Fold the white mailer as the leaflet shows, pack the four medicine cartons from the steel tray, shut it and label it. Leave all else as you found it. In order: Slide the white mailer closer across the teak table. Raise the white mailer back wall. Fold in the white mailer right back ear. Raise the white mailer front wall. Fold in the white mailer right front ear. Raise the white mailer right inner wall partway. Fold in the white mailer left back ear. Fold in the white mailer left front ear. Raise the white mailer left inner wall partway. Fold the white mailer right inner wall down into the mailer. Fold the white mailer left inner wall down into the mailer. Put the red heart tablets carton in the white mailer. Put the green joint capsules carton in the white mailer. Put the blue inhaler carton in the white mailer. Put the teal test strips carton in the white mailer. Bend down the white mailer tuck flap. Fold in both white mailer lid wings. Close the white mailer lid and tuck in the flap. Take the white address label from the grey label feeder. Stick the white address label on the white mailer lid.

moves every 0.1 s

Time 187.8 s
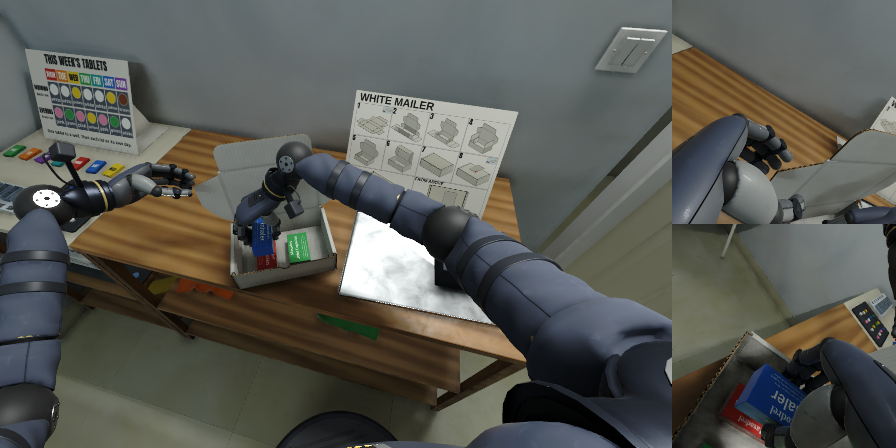C550 R455633352500600500403500477040t515517624i521572625m504571625r488571622l473570609e547592323 L418605366589542519525491404036t515479624i521428625m504428625r488427621l472425609e397609259 E486550

R500528500
R500529500
R500523500
R500516500
R501511500t499512498i500494499m500496499l500499500
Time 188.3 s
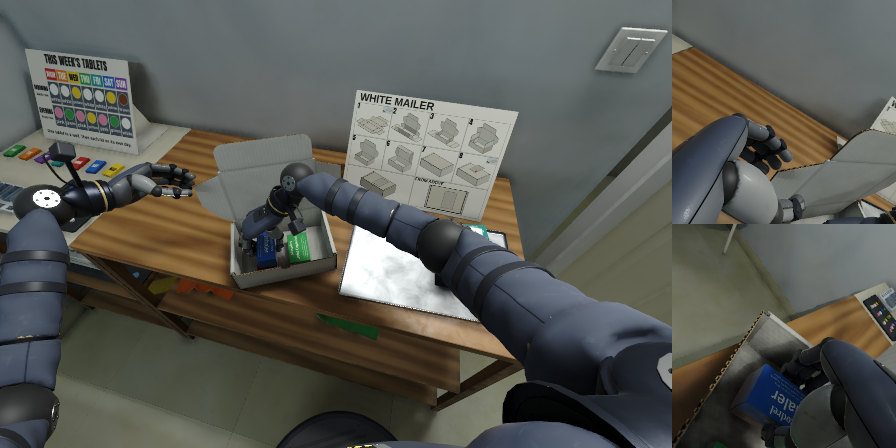C550 R455647352500600500403500477040t515517624i521572625m504571625r488571622l473570609e545597320 L418605366589542519525491404036t515479624i521428625m504428625r488427621l472425609e397609259 E486550

R500505500t500504500i500498500m500499500r500499500l500499500
Rt500499500i500501500m500501500r500501500l500501500
Rt500498500i500502500m500502500r500503500l500503500
Rt500497500i500504500m500504500r500504500l500504500
Rt500497500i500504500m500505500r500505500l500505500
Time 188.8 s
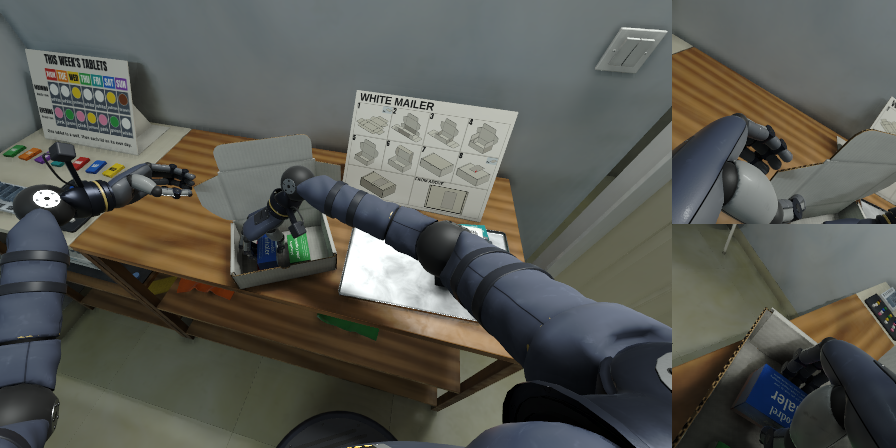C550 R455648352500600500403500477046t515513625i521575625m504574625r488574622l473573609e545597319 L418605366589542519525491404036t515479624i521428625m504428625r488427621l472425609e397609259 E486550

Rt500497500
Rt500501500i500503500m500504500r500505500l500508500
hold
Ri500502500
Rt500502500
Rr500500499
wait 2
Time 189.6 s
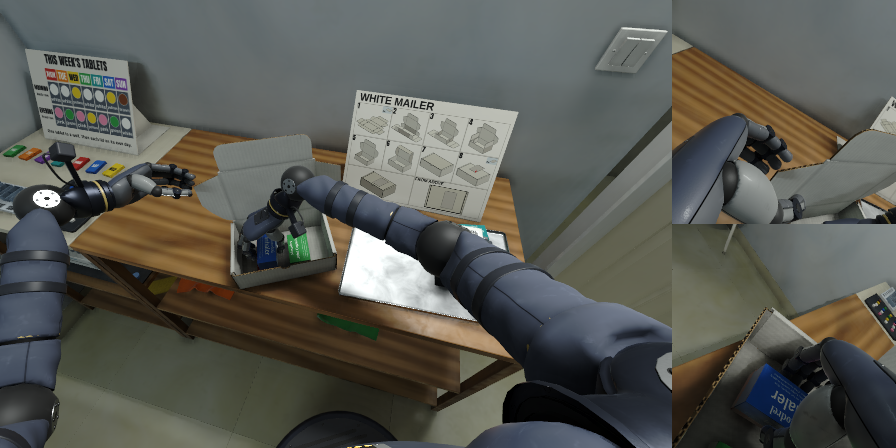C550 R455648352500600500403500477050t515514625i521579625m504579626r488579621l473582609e545597319 L418605366589542519525491404036t515479624i521428625m504428625r488427621l472425609e397609259 E486550

hold
R500488500
R502475500
R510465502e514486509
R520463503499501500500t500497500i500503500m500503500r500503500l500503500
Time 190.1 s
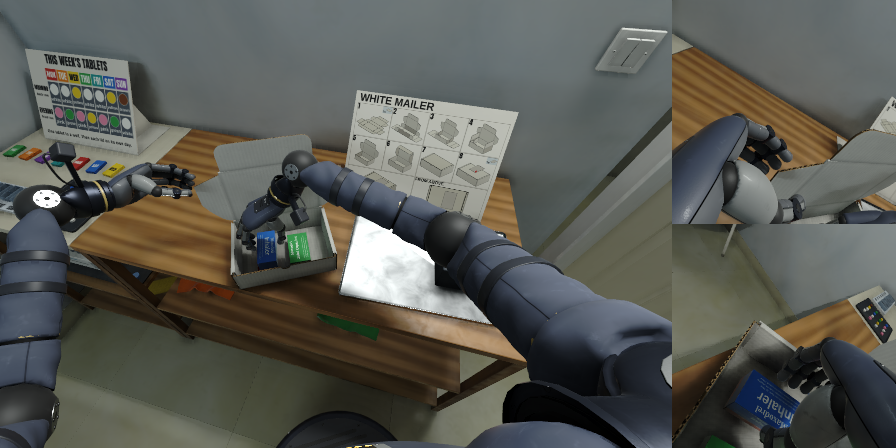C550 R457639353500600501403500477049t515514625i521579625m504579626r488579621l473582609e548594322 L418605366589542519525491404036t515479624i521428625m504428625r488427621l472425609e397609259 E486550

R531475505499502500500
R539490507500503499500t500496500i500504500m500503500r500504500l500503500
R545498508500503499500t500497500i500503500m500503500r500503500l500503500
R547500508499503499500t500496500i500504500m500503500r500504500l500503500
R550500509499503499500t500496500m500504500
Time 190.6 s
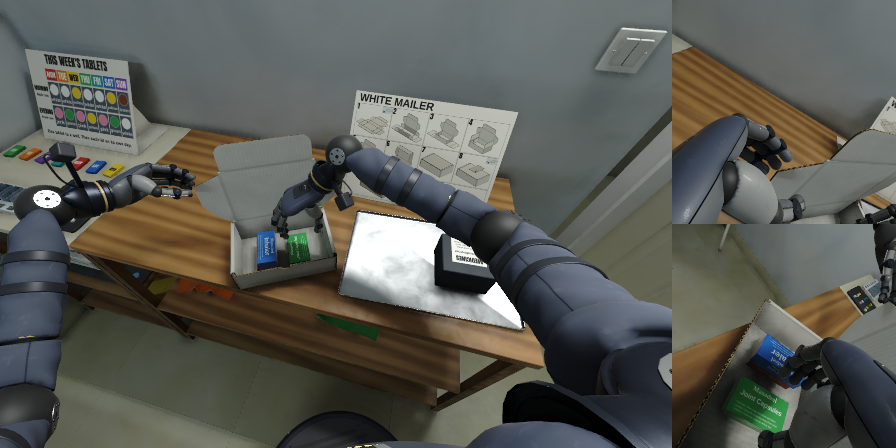C550 R481632357501600500401501483060t515509625i521585625m504584625r488585621l472588609e567592321 L418605366589542519525491404036t515479624i521428625m504428625r488427621l472425609e397609259 E486550

R551501509500503499500t500496500i500503500m500504500r500503500l500503500
R551500509500503499500t500496500i500503500m500504500r500504500e539494491
R552500509500503499500t500496500i500504500m500504500r500504500l500504499
R552499510500503499500t500496500i500504500m500504500r500504500l500504499
R551500509499503499500t500496500i500504500m501504500r500504500l500505498
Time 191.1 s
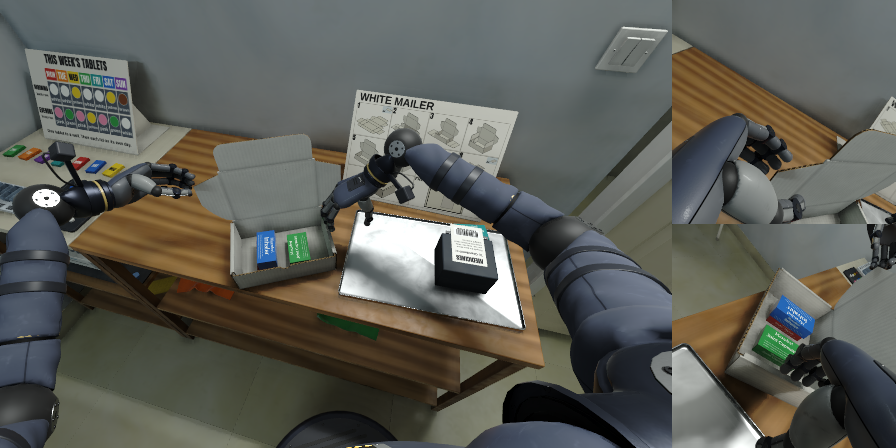C550 R507631362502600501401502488071t515504625i521589626m503590625r487590621l472591608e588590315 L418605366589542519525491404036t515479624i521428625m504428625r488427621l472425609e397609259 E486550

R551501508499503499500t500496500i500504500m501503500r500504500l500503499
R551501509500503499500t500496500i500505500m500504500r500504500l500505498
R551500509500503499500t500496500r500504500
R551500509500503499500t500496500i500504500m500505500r500504500l500505498
R552500509500503498500t500497500i500503500r500504500
